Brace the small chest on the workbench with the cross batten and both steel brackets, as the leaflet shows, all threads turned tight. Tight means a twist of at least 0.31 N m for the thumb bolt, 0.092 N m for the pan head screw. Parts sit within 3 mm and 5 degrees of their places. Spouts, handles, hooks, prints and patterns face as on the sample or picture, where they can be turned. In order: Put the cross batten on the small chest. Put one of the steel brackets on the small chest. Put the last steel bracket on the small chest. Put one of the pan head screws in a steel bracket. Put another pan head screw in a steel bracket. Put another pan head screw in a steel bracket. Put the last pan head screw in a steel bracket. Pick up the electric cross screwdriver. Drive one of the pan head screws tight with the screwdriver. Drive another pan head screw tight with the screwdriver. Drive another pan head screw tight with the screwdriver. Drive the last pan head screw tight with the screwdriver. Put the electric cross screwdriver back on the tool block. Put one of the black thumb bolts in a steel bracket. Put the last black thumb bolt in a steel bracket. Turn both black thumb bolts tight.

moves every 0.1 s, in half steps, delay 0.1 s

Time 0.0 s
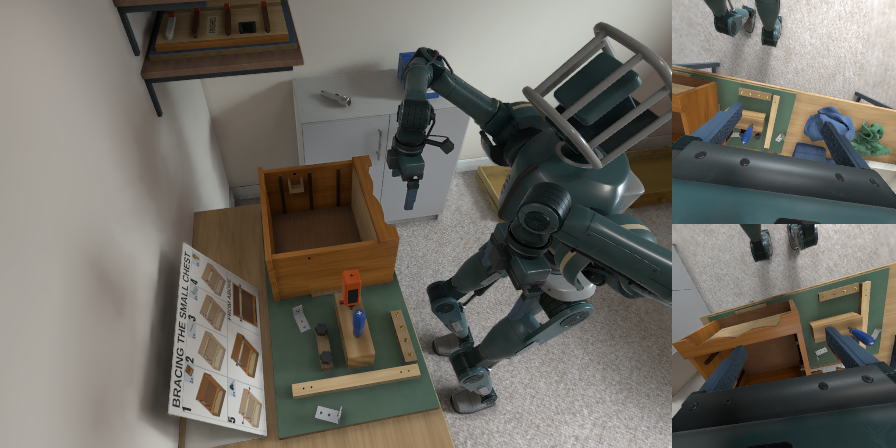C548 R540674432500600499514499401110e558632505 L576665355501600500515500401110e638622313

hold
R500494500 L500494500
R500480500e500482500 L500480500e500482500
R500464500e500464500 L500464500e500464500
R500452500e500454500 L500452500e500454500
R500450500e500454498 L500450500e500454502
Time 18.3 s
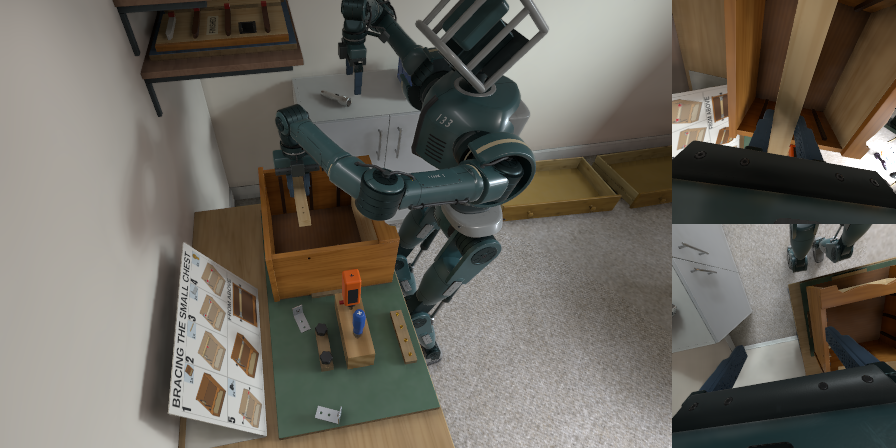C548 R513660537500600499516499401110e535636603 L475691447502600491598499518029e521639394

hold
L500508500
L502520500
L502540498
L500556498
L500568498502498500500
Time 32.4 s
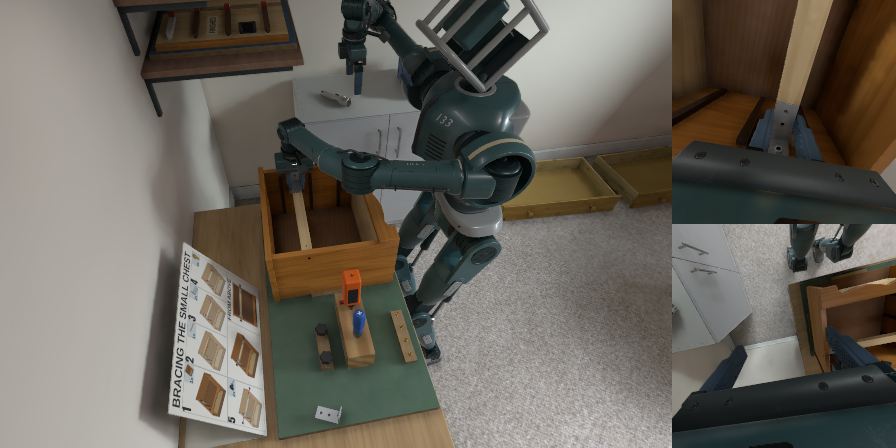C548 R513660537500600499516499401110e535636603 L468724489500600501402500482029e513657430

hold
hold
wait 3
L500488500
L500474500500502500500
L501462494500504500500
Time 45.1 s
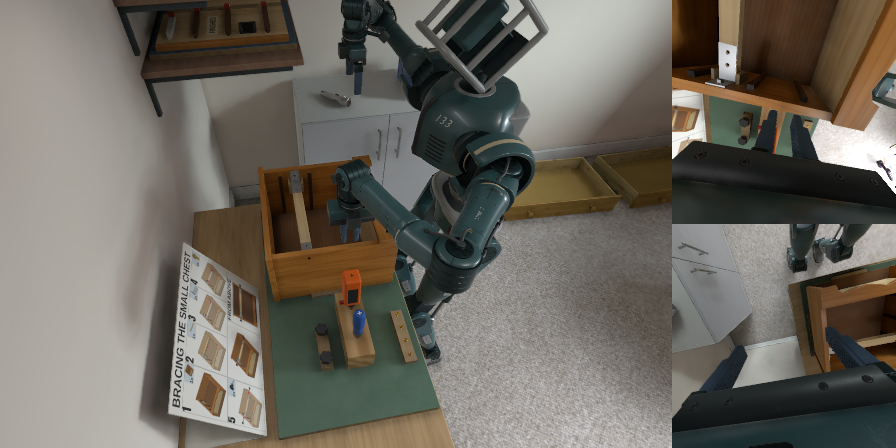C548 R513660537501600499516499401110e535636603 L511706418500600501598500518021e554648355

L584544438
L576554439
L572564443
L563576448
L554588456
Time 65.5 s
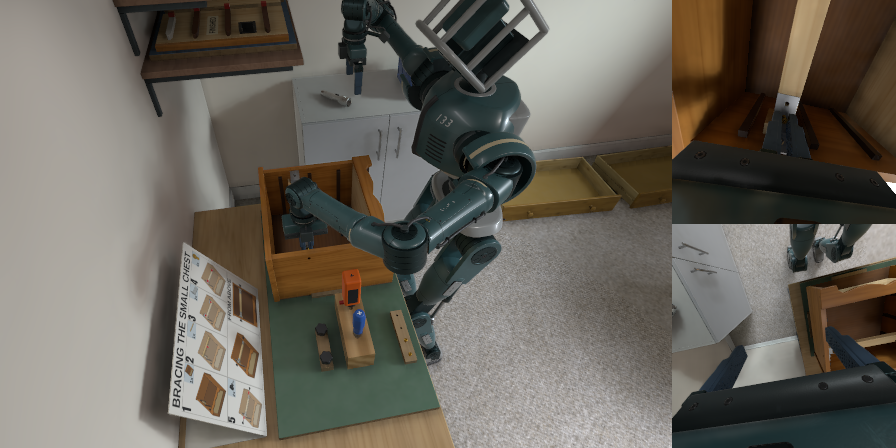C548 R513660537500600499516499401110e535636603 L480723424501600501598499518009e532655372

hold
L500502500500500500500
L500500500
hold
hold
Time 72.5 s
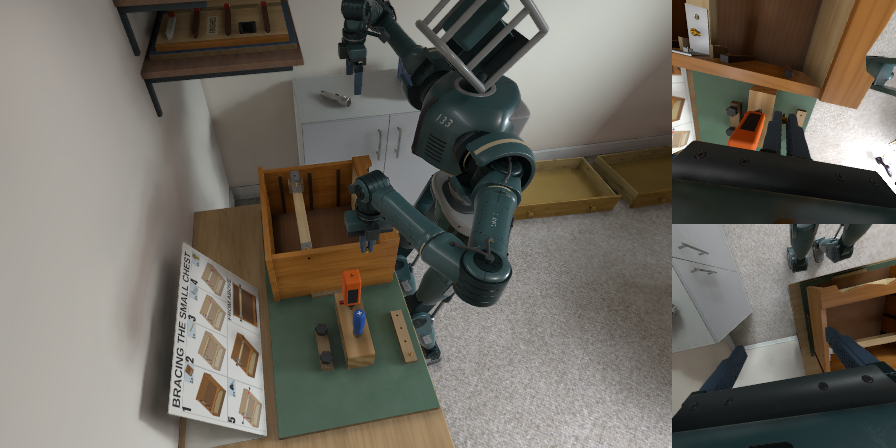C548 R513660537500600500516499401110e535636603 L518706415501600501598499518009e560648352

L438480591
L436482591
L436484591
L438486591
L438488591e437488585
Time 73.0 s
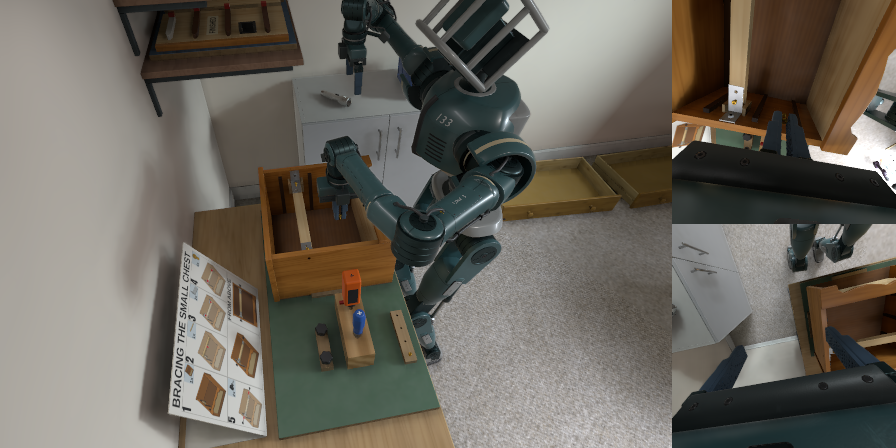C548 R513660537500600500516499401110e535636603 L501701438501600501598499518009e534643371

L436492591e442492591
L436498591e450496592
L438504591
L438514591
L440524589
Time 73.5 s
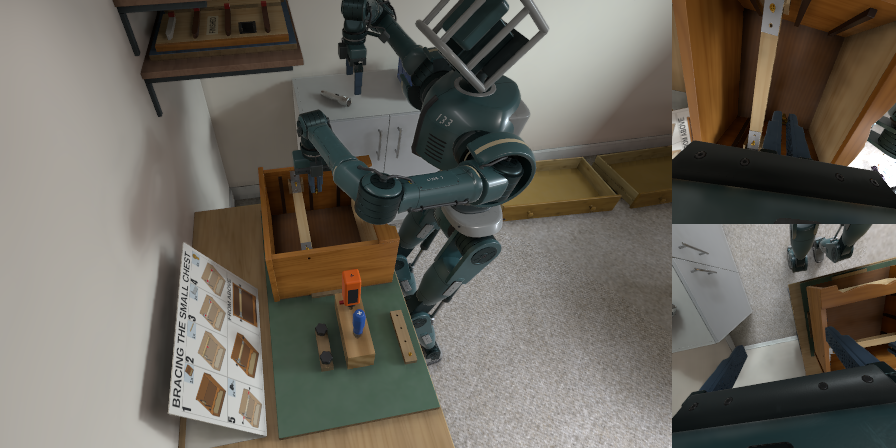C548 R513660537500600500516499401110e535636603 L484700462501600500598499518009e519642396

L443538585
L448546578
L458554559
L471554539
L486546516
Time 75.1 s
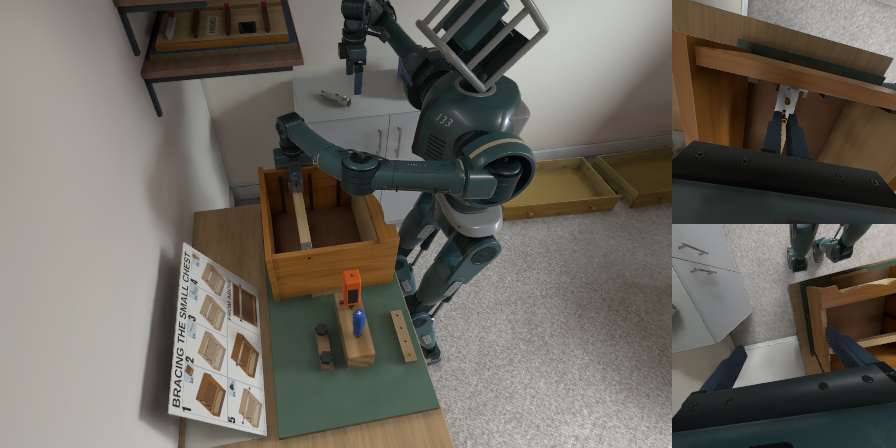C548 R513660537500600499516499401110e535636603 L469719486501600502598498518009e513654426

L502516500500500498500
L500514500
L500510500
hold
hold
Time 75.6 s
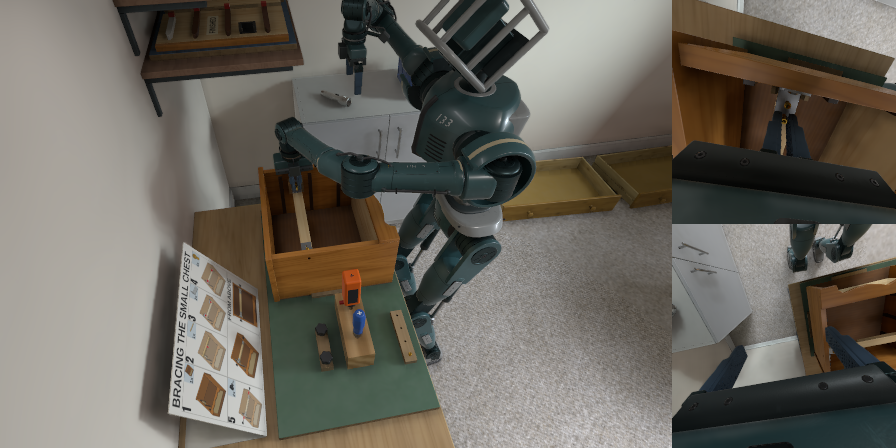C548 R513660537500600499516499401110e535636603 L469722486503600502598497518009e513657426

L500500500
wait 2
L500502500
L500504500
L500504500
L500504500
hold
L500502500
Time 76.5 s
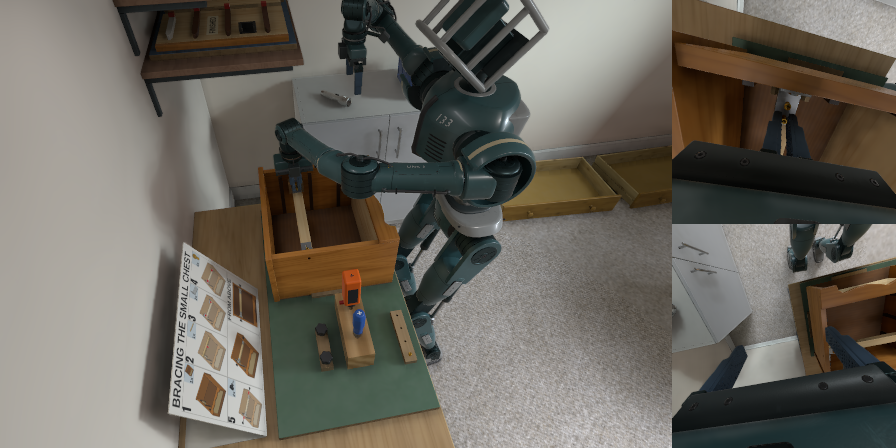C548 R513660537500600499516499401110e535636603 L469723486503600502598497518009e513657427

hold
hold
L500502500500500500512
hold
hold
hold
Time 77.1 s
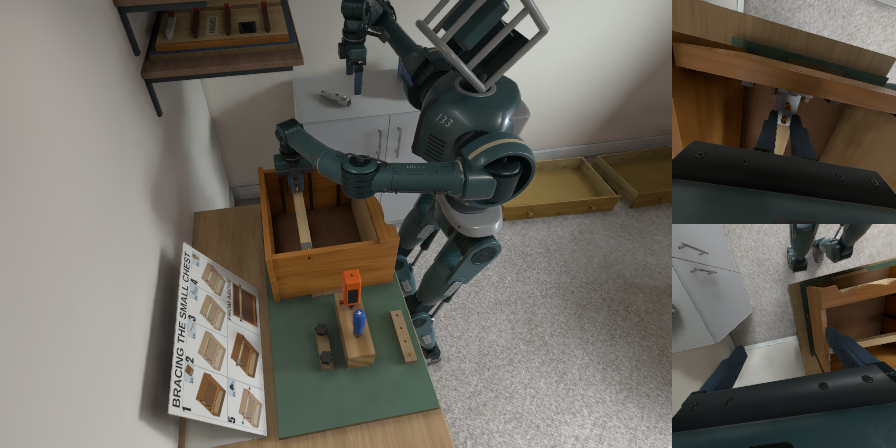C548 R513660537500600499516499401110e535636603 L469723486503600502598497518021e513657427

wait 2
L500488500
L500474498
L503462494
L508456487
L525456463
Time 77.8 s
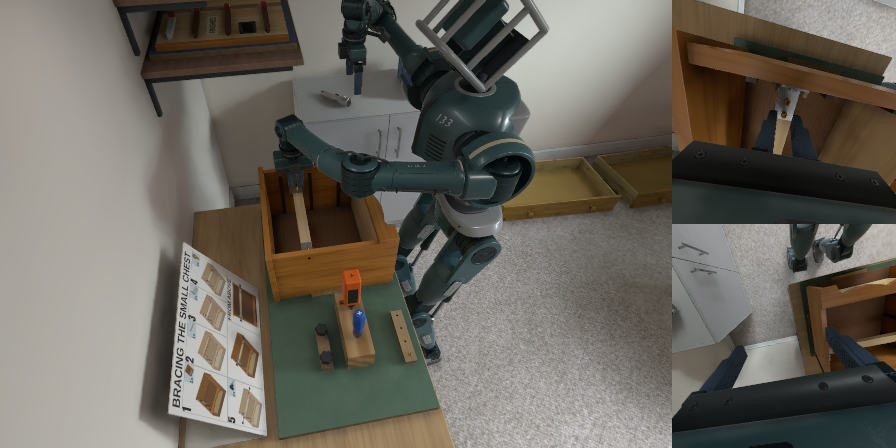C548 R513660537500600499516499401110e535636603 L469719486503600502598497518021e513655425

L544460439
L558466421
L565470416
L568476412
L568480410
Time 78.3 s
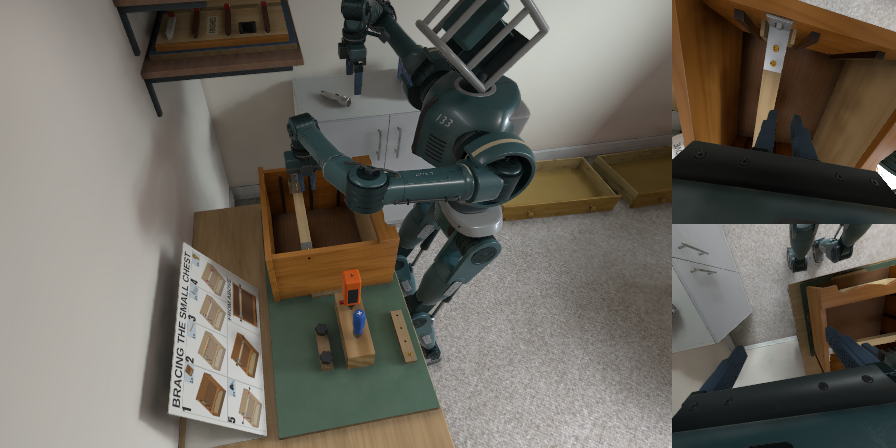C548 R513660537501600499516499401110e535636603 L481709470502600502598497518021e516648404

L568484410
L568486410e555484404
L568490408
L568494408
L566502408
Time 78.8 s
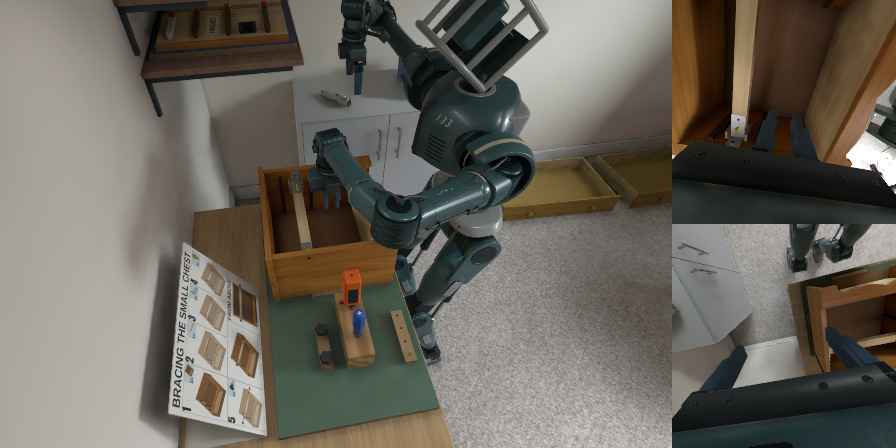C548 R513660537501600499516499401110e535636603 L499704447503600502598497518021e529644377

L564506405498500500500
L562514405
L562518405
L560526407e607516439
L558532409
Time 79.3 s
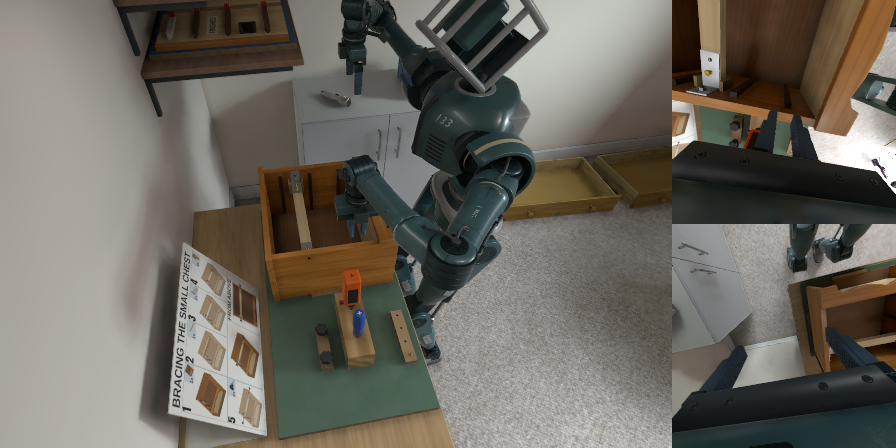C548 R513660537501600499516499401110e535636603 L516706422502600502598498518021e552647356

L556536410
L554542410
L552548410
L550552412
L547554413
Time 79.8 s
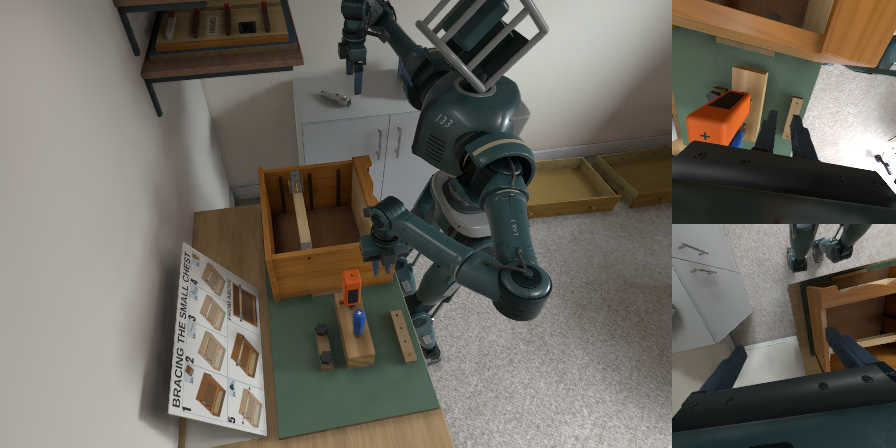C548 R513660537501600499516499401110e535636603 L530716399502600502598497518021e583654346

L545558415
L543562417498498502500
L542566421
L542572425
L537576432
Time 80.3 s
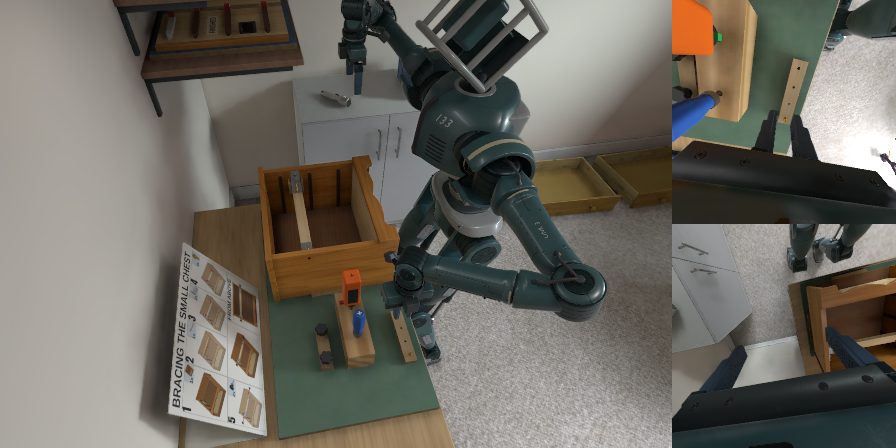C548 R513660537500600499516499401110e535636603 L542732377501600502598499519021e608656348

L527572449500500502500
L516564468
L508550485
L502536496
L500520500
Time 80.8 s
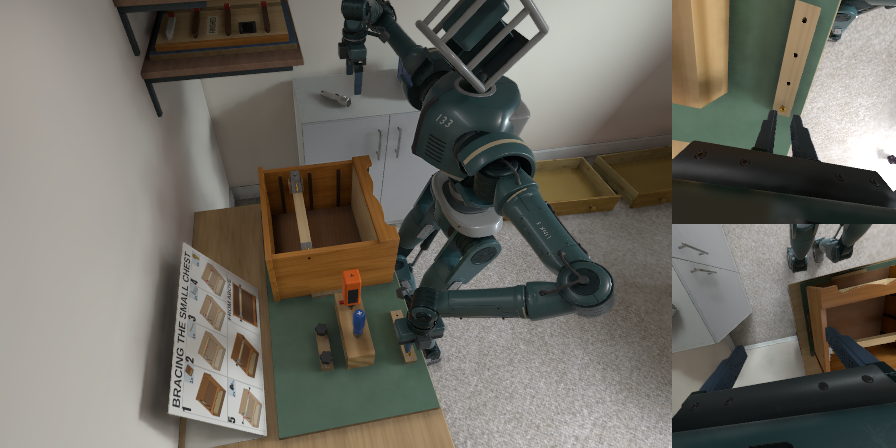C548 R513660537500600499516499401110e535636603 L548750365500600502598500519021e610656348

L498508502
hold
L500500500
hold
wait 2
L498510500
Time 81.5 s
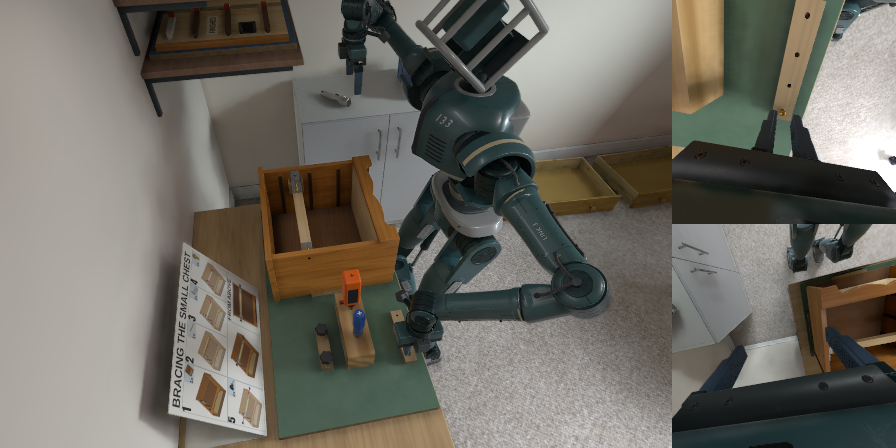C548 R513660537500600499516499401110e535636603 L548752365500600502598500519021e609656348

L498520498498502500500
L498526498
L500524500
L500516500
L500508500
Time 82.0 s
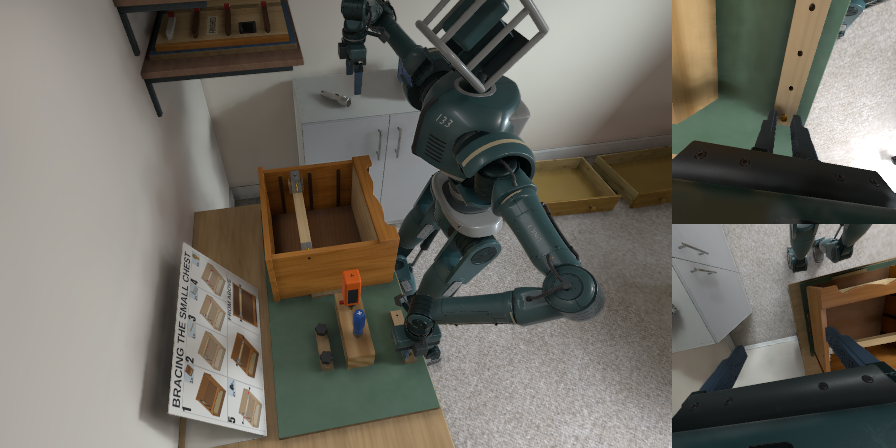C548 R513660537500600499516499401110e535636603 L548757365500600501598500518021e605657347

hold
hold
hold
L500500502500500500488
hold
L500500500
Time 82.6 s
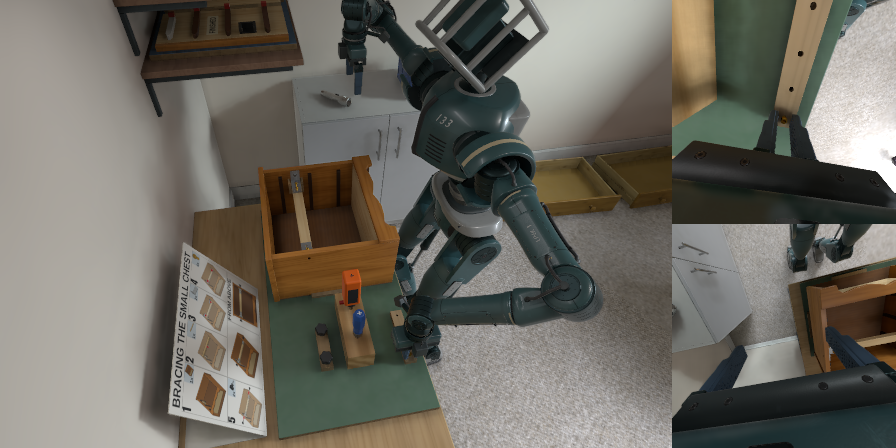C548 R513660537500600499516499401110e535636603 L548758365500600501598500518013e605657347

hold
hold
hold
L500488500
L500472500
L498448504e533496508
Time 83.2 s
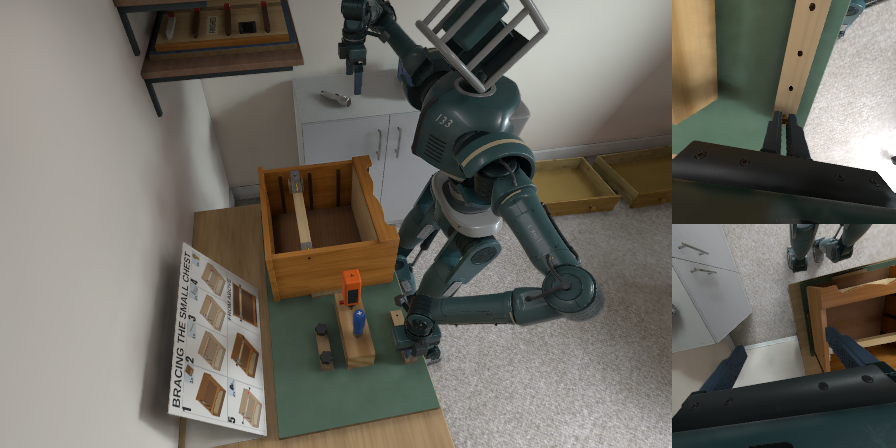C548 R513660537500600499516499401110e535636603 L548756365500600501598500518009e605657347

L495426509e541498511
L487408523e533498510
L477400535e516500504
L467406550
L462414562
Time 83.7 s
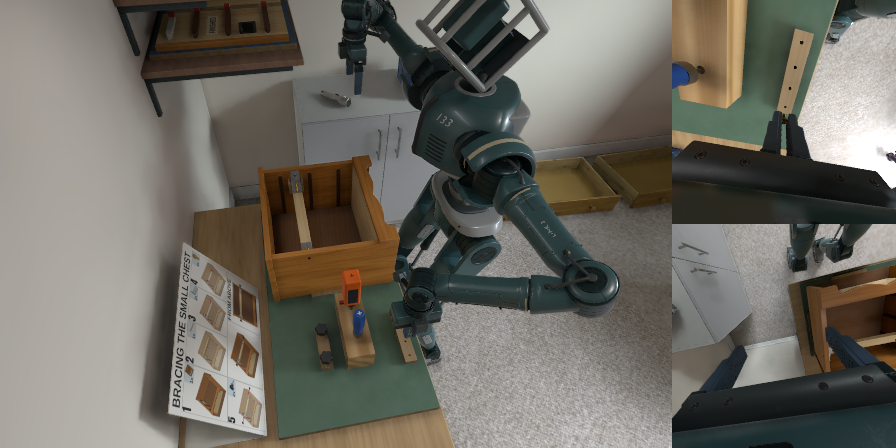C548 R513660537500600499516499401110e535636603 L545735371500600501598500518009e613656349

L454424573
L452434579
L447442584
L445448588
L440456589
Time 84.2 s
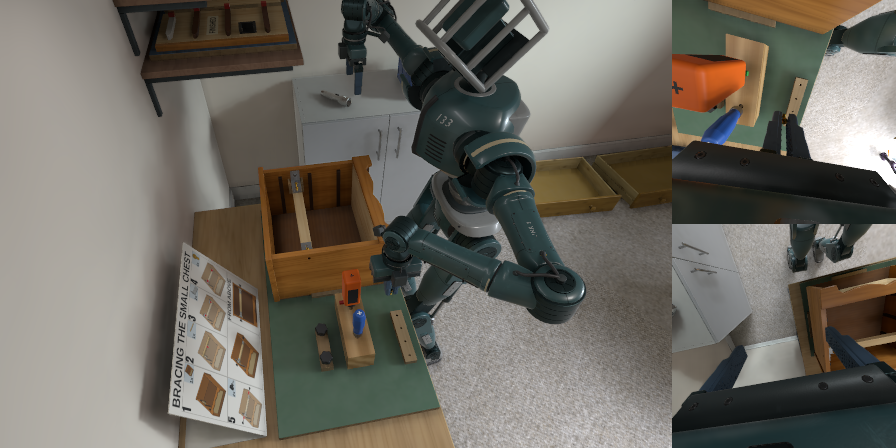C548 R513660537500600499516499401110e535636603 L532717390501600500598499518009e595655346

L438460589e375474516
L433462586e375468529
L429466584e382466537
L421472579
L414478572
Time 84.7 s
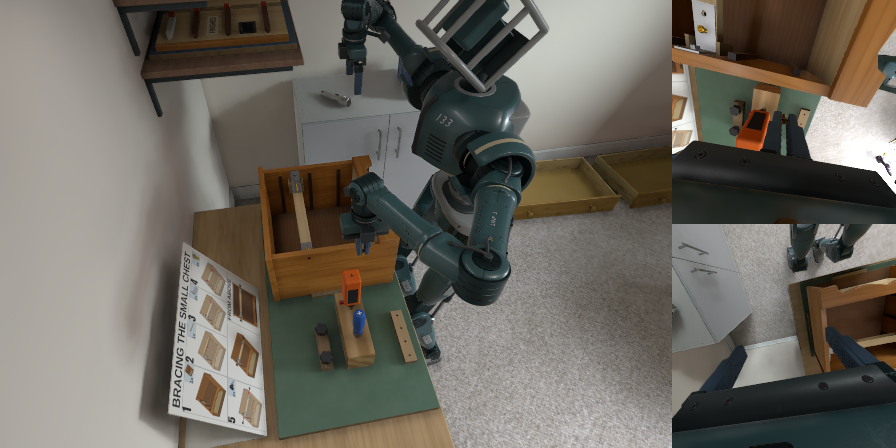C548 R513660537500600500516499401110e535636603 L515707413501600500598499518009e562648351

L404488560
L399500552
L396514541
L399528534
L419542522
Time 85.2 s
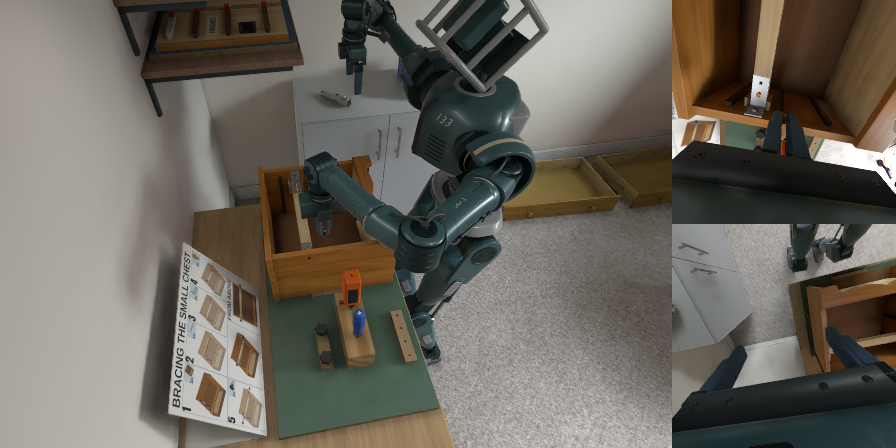C548 R513660537500600499516499401110e535636603 L489706427502600500598498518009e537646367

L446554513
L473550505
L492538501
L498522498500500502500
L500510498
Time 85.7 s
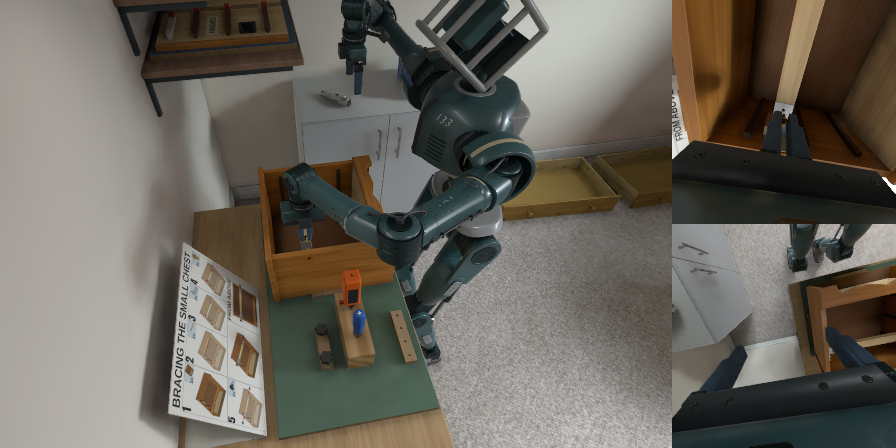C548 R513660537500600499516499401110e535636603 L479717430501600500598499518009e529652376

hold
hold
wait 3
L500508500502500498500
L500516498503500494500
L500518498
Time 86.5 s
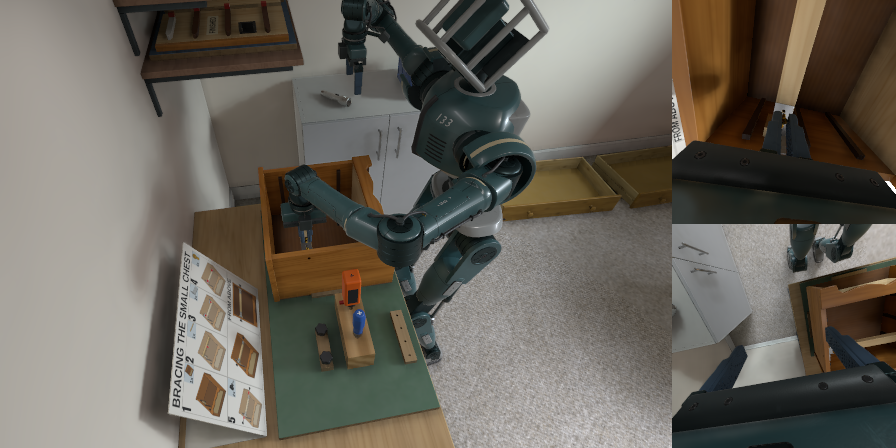C548 R513660537500600499516499401110e535636603 L479718430501600501598499518009e530653375

L500516500
L500512502
L500510500
L500506500
hold
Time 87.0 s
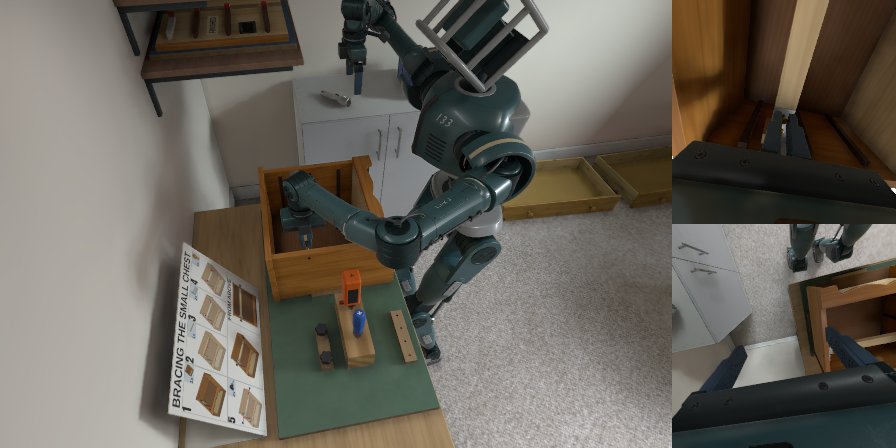C548 R513660537500600499516499401110e535636603 L479722430503600501598497518009e529655376

hold
L500502500
hold
L500504500
L500504500
hold
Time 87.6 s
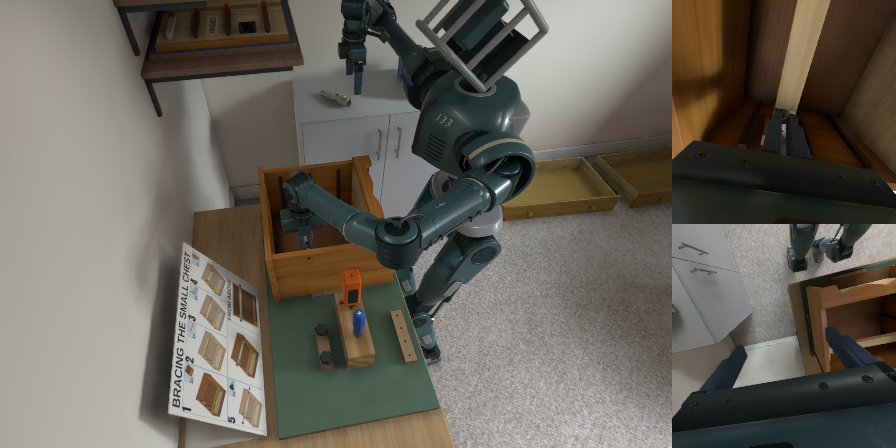C548 R513660537500600499516499401110e535636603 L479723430503600501598497518009e529655376

hold
L500504500500500500512
hold
hold
hold
hold
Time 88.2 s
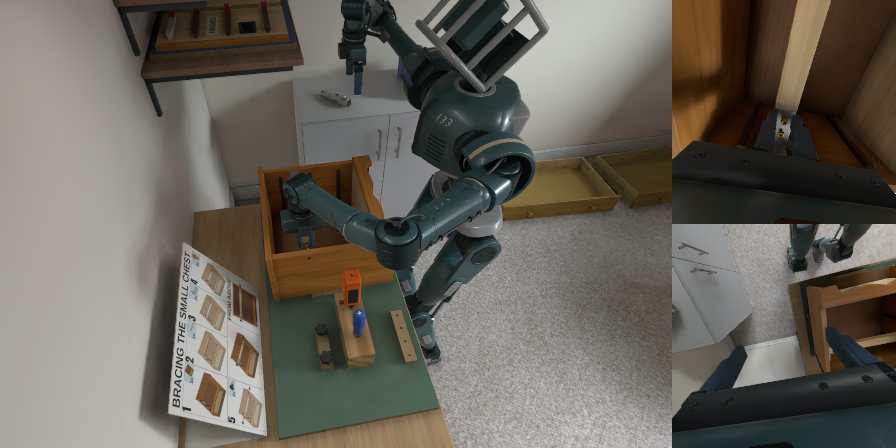C548 R513660537500600499516499401110e535636603 L479724430503600501598497518021e529656376

hold
L500488500500500500540
L500474500e502482498
L500466500500504500500e500478500
L500462498500510500500e502478498
L505454489500526500500
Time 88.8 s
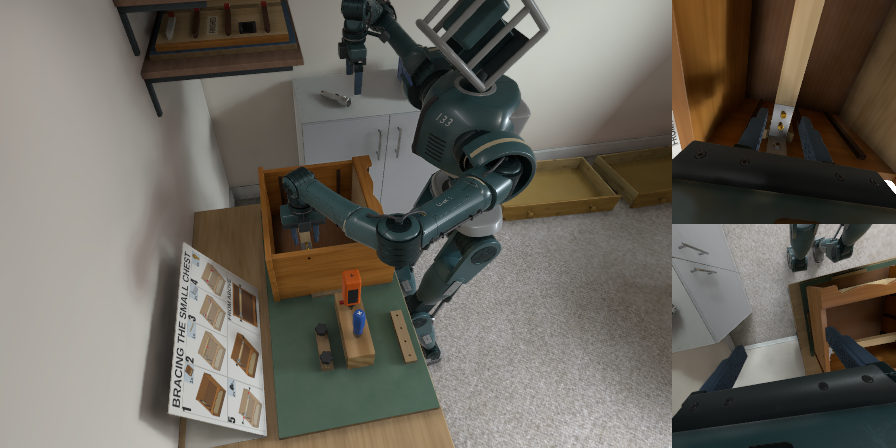C548 R513660537500600499516499401110e535636603 L479718430503600501599497516049e529653376

L515444480500540500500
L527436465502554500500
L537436450502562500500
L547440435502564500500
L551446430500566502500
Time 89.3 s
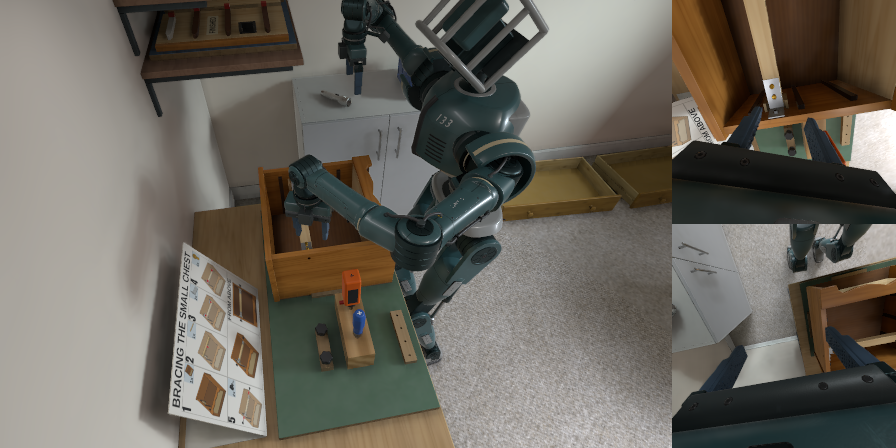C548 R513660537500600499516499401110e535636603 L485703421502600501596498472061e536647369

L558456427500566502500
L560468427500566500500
L562484425500566500500
L564500427500566500500
L556516437500564500500e579510466
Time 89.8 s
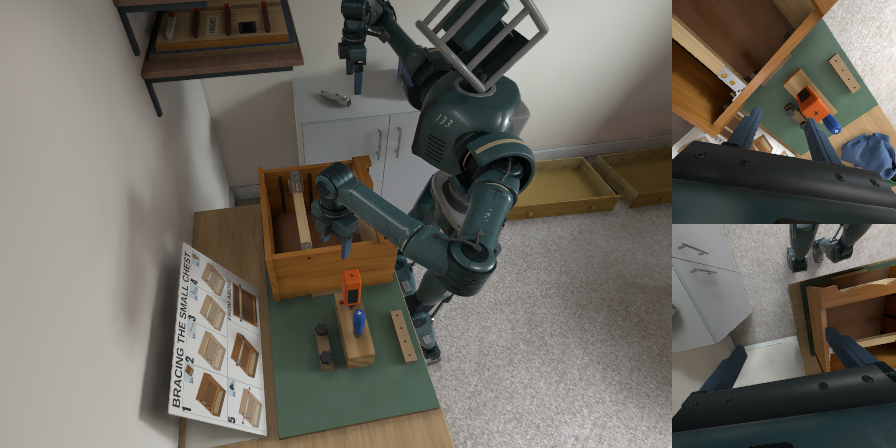C548 R513660537501600499516499401110e535636603 L501694402500600501564501423061e556646355

L545526451500562500500
L528528471498554500500
L514528486498542500500
L505524495500526500500
L501518496500514498500
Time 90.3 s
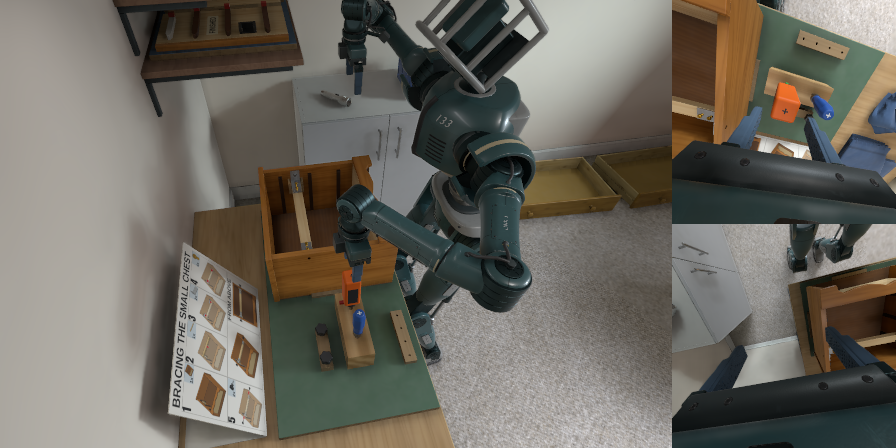C548 R513660537501600499516499401110e535636603 L509701392500600501521501402061e570649349

L500512500
hold
L500504500
hold
L500500500
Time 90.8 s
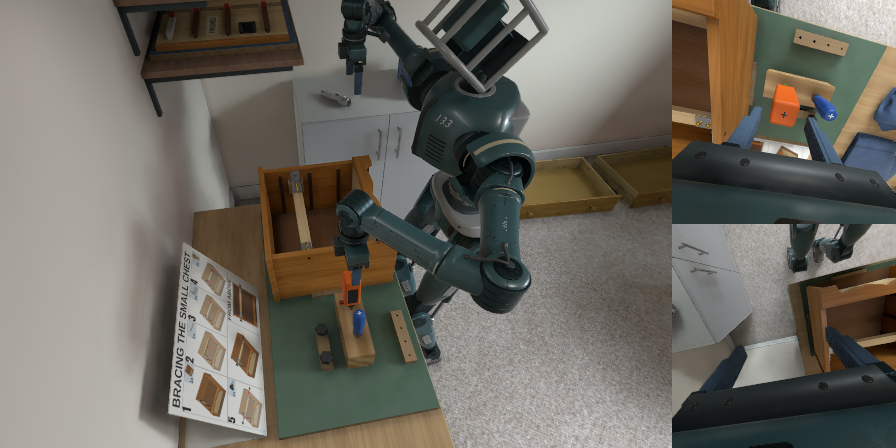C548 R513660537500600499516499401110e535636603 L510703392501600501518501402061e570650349

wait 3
L498512500
L498526500500498502500
L498550500
L500568500
L500576500500498500500
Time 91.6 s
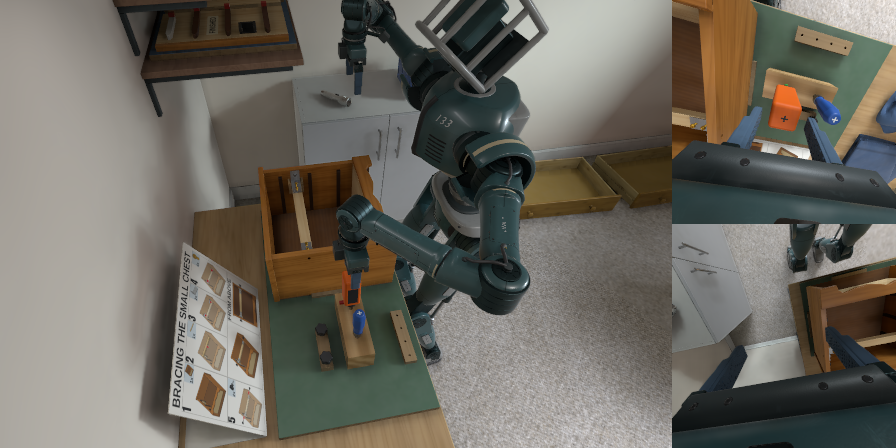C548 R513660537500600499516499401110e535636603 L509708392500600501519501402061e570652349

L500568500
L500550500
L500532500
L500518500
L500510500
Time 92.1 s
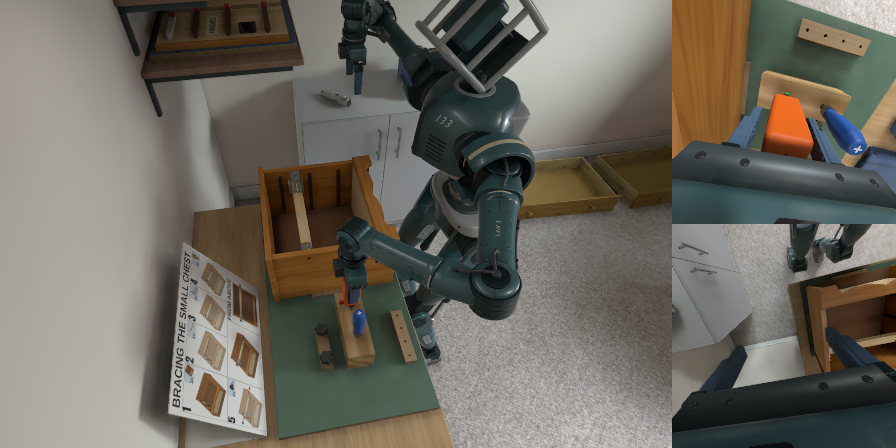C548 R513660537500600499516499401110e535636603 L509724392500600501520501402061e569656349

hold
hold
hold
L500500500500500500470
hold
hold
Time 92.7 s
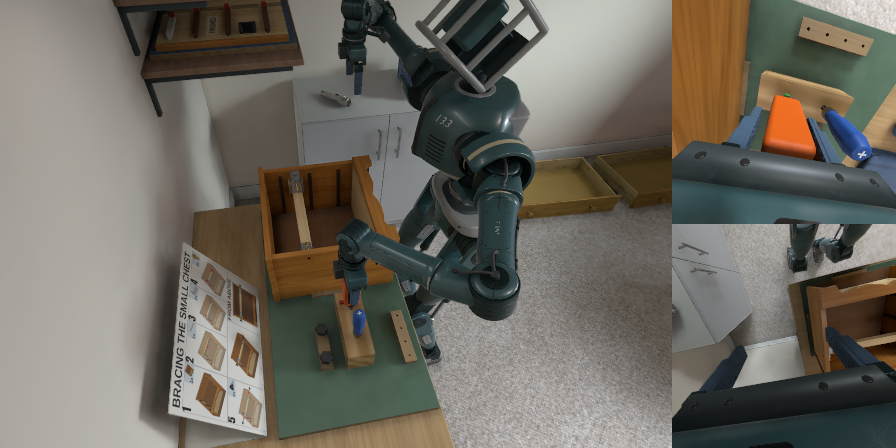C548 R513660537500600499516499401110e535636603 L509725392500600501520501402059e569657349

hold
hold
hold
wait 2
L500488500
L500474500
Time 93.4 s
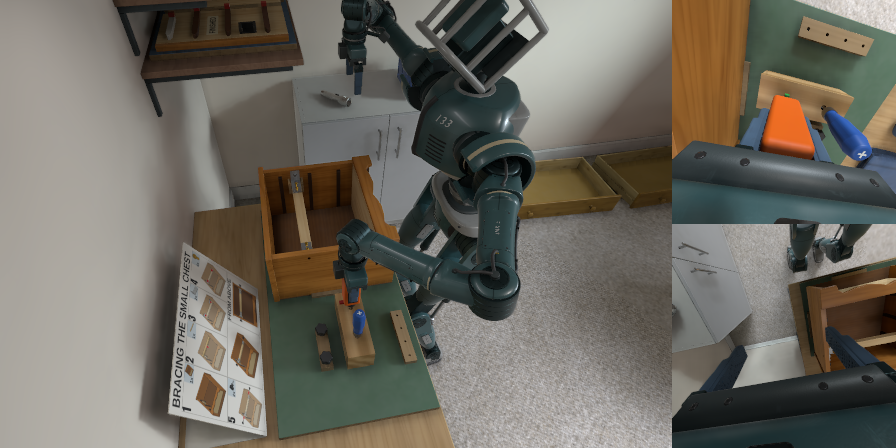C548 R513660537500600499516499401110e535636603 L509725392500600501520501402042e569657349

L498460500
L500450500e504482501
L500444500e504476501
L500446500
L500448502
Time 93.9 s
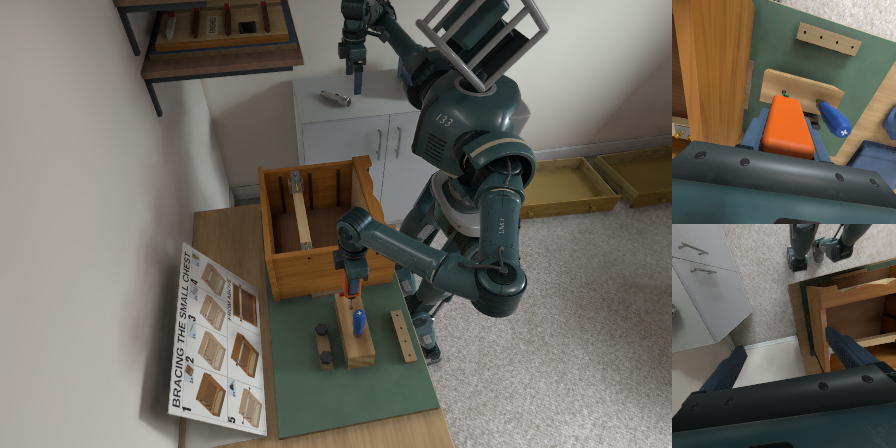C548 R513660537500600499516499401110e535636603 L509714392500600501520501402042e570653348

L500446502
L498434504
L497420510
L491406521
L488400535
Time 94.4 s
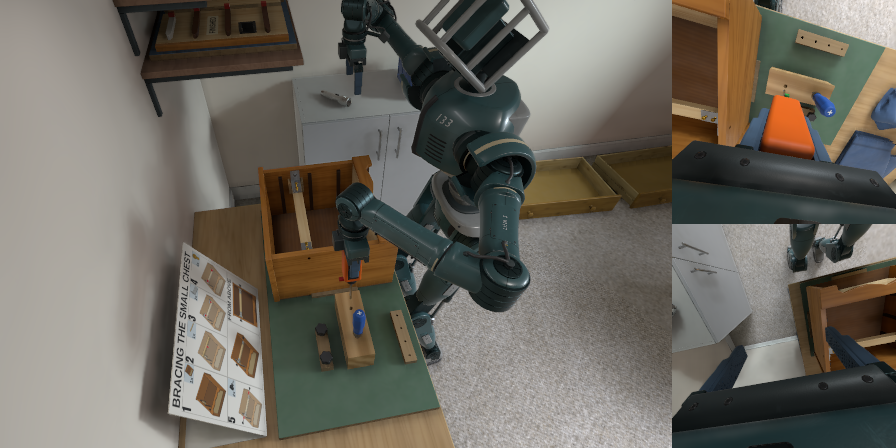C548 R513660537500600499516499401110e535636603 L509697394500600501520501402042e569649349

L479404552
L474416565e437456532
L470430577e432452542
L467442587e429454549
L464454594e426462557
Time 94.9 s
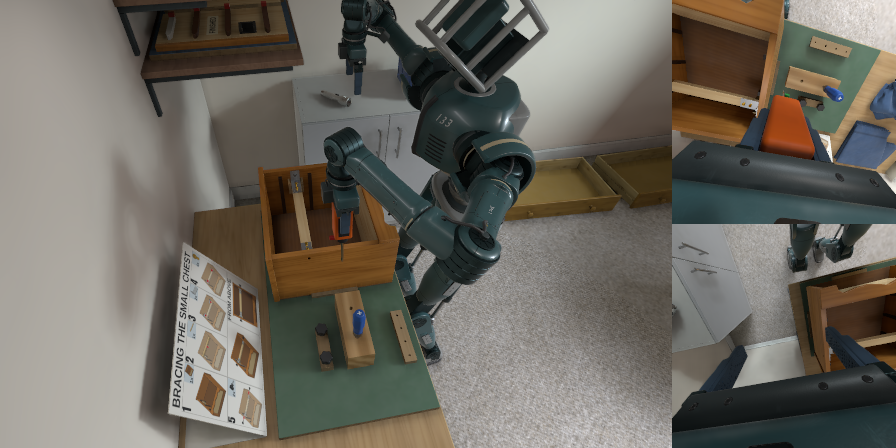C548 R513660537500600500516499401110e535636603 L502675409500600500520500402042e555639356

L461464598e427466563
L461474600e431470570
L459478602e434474576
L459482604e439478581
L459486604e445480586
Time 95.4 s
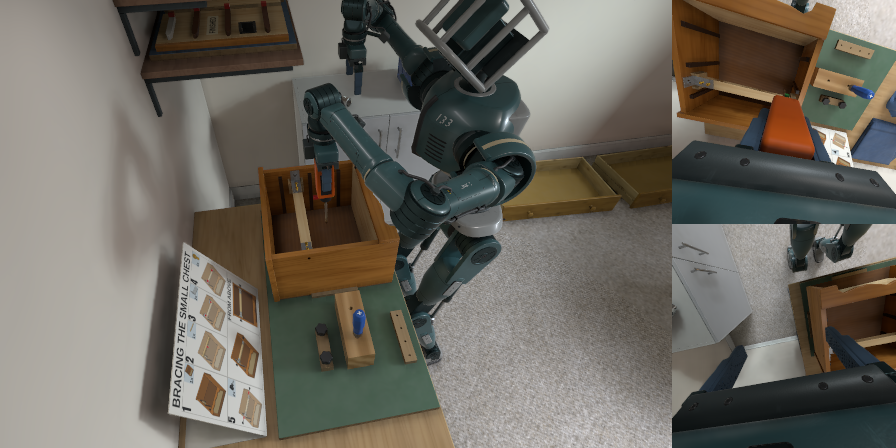C548 R513660537500600500516499401110e535636603 L492667435501600500520500402042e536630374

L461490602e450482588
L459492602e456486593
L457496601e461492598
L457504601e467498601
L457512599
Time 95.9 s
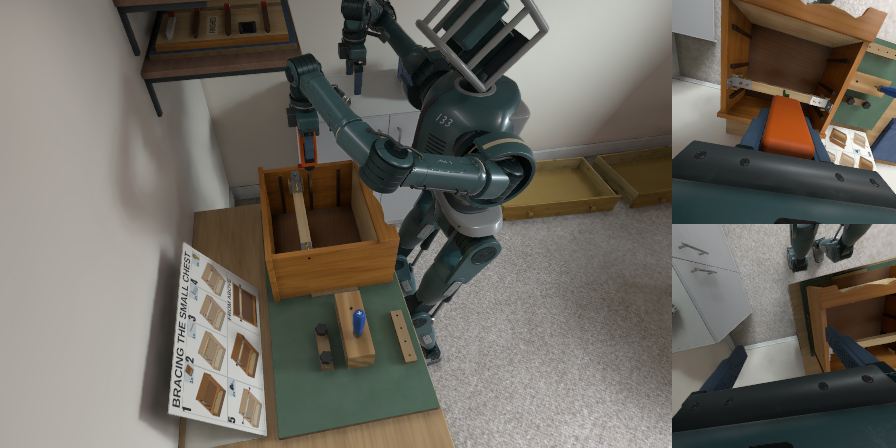C548 R513660537500600500516499401110e535636603 L481665462500600500520500402042e523626399

L457520599
L458528595
L461536588
L469544567501500504500
L478546544
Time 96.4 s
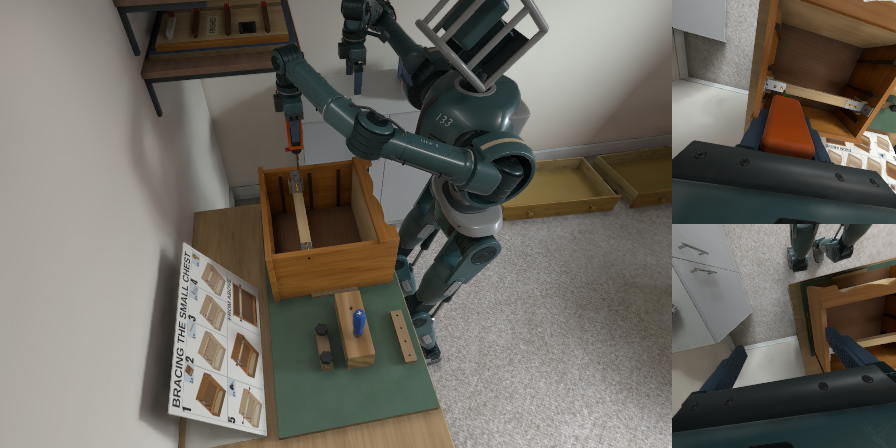C548 R513660537500600499516499401110e535636603 L470673487500600500520500402042e517629428

L488540519
L496530503
L500518498
L500508498
hold
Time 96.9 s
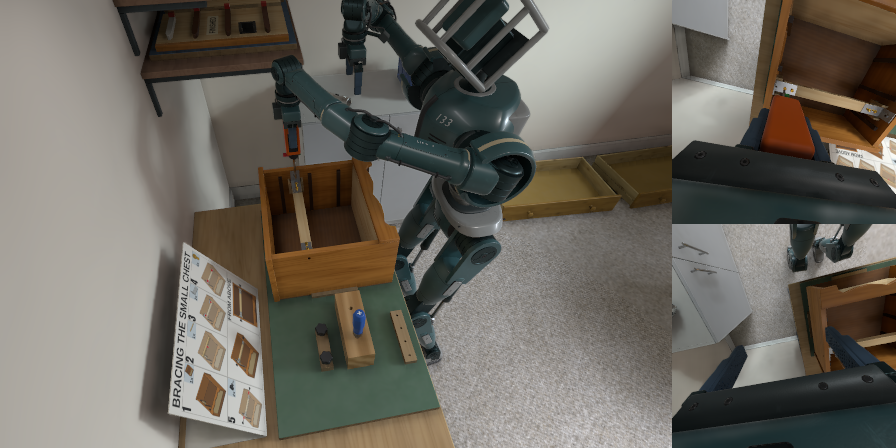C548 R513660537500600499516499401110e535636603 L468681491499600501520501402042e516634433

hold
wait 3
L498508500498500500500
L498516500
L498522500
L500518498
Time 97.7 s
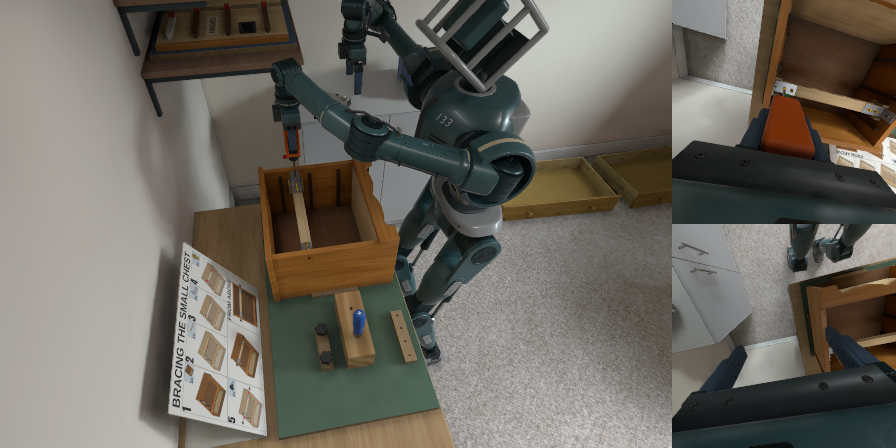C548 R513660537500600499516499401110e535636603 L468683491499600500520500402042e516636434

L500510500
L500510500
hold
L498512500
hold
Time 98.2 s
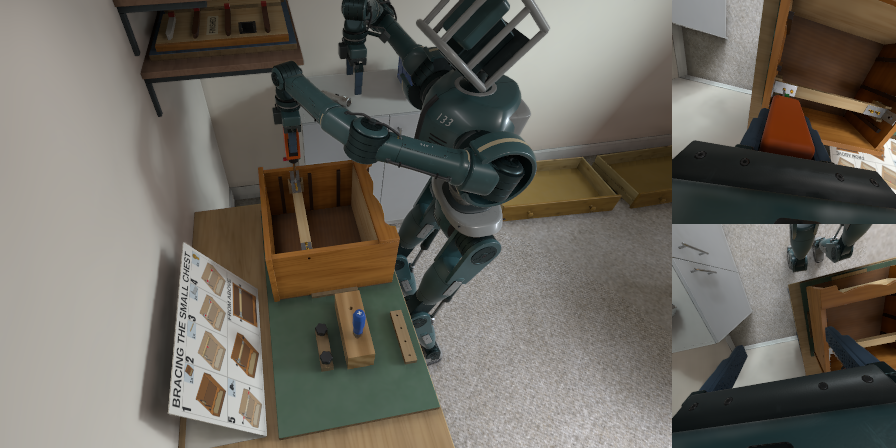C548 R513660537500600499516499401110e535636603 L468685491499600500520501402042e516636433

hold
hold
hold
L500510500
L500510500
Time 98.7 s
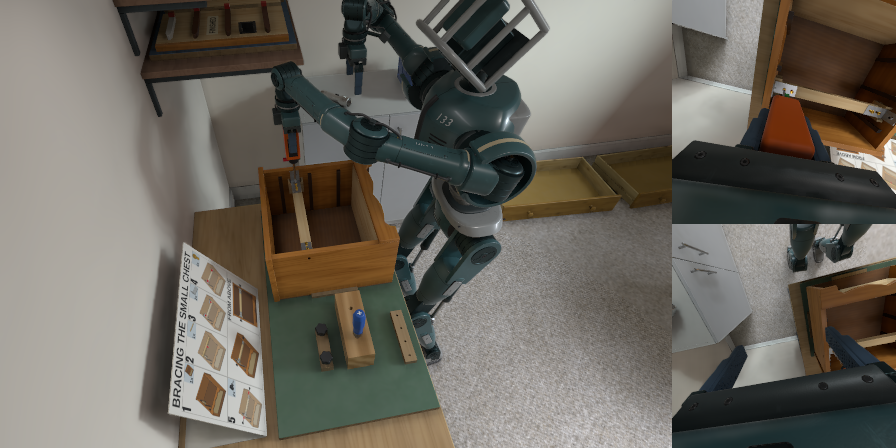C548 R513660537500600499516499401110e535636603 L467685491499600500520501402042e515637433

hold
L500510500
hold
L500510500
L498510500
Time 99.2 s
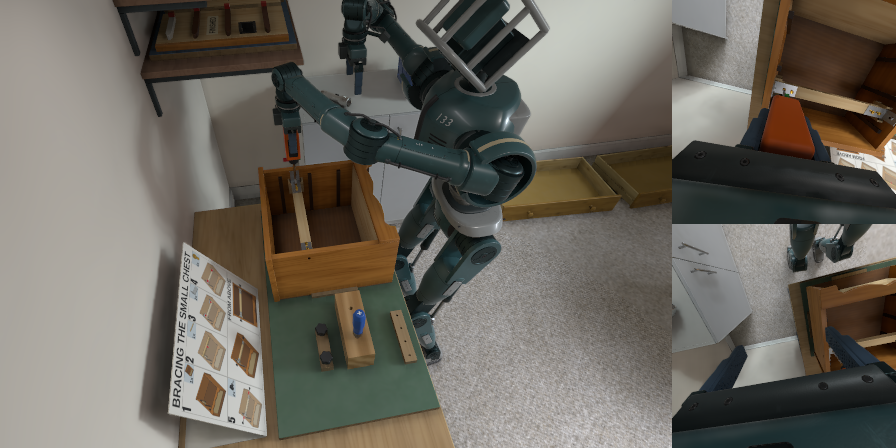C548 R513660537500600499516499401110e535636603 L468686491498600500520501402042e515637433

hold
L500510502
L500510500
L500510500
hold
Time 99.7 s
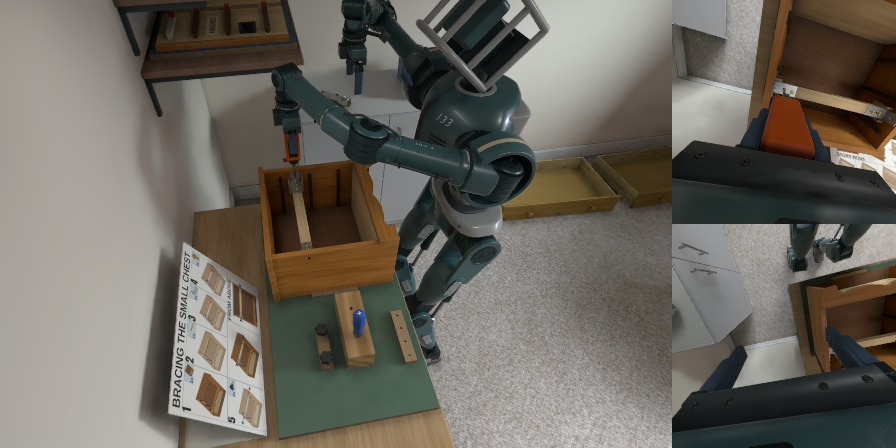C548 R513660537500600499516499401110e535636603 L468686491499600500520501402042e515637433

L500510500
hold
L498510500
hold
L500510502
